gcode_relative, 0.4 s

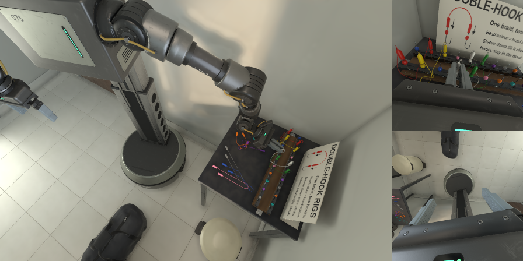R 313 -47 1188, 0 0 -100, 0 -100 0, 110. L 70 828 847, 28 90 -34, 95 -30 1, 8. Base. Camera 523 557 1689, -47 -15 -87, -25 97 -3

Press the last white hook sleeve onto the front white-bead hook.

T2 G91 G1 X0.1 Y-0.2 Z0.2 A-0.2 B0.3 C0.1 S17.6
